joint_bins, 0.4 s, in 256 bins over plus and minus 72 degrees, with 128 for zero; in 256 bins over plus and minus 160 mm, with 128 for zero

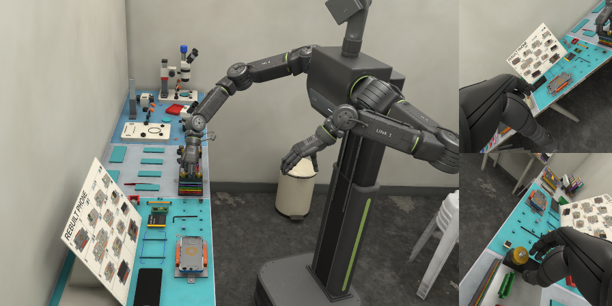R joints 65 36 -100 64 117 -32 -56, 568 -162 101, 0 0 -100, 44 90 0, 26, tips 13 20 105, 20 59 105, 5 59 105, -8 34 55, -18 33 50. L joints 129 101 -121 138 75 -67 26, 387 322 387, 0 0 -100, -97 26 0, 81, tips 13 10 103, 18 -89 104, 3 -90 105, -11 -90 102, -24 -88 86. Torso joints 866. Base. Camera 991 1235 1016, -33 -81 -48, -94 34 7

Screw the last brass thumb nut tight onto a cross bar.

130 134 123 141 120 134 138 84 128 128 128 128 130 128 128 128 128 128 128 128 128 128 128 128 128 128 128 128 128 128 255 128 128 128 128 128 128 128 128 128 128 128 128 128 128 128 128 128 128 128
